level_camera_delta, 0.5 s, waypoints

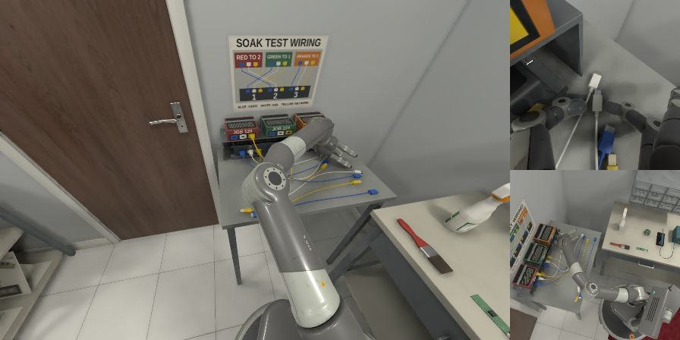R 394 542 733, 48 76 43, 75 -10 -66, 27, tips 0 -26 158, 30 125 157, 0 24 160, -30 125 157. Base. Head 17 41. Camera 559, 1 67 74, 100 -1 0

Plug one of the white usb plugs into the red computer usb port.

R498512502499501500504t500496501i500501500m500500500r500500500
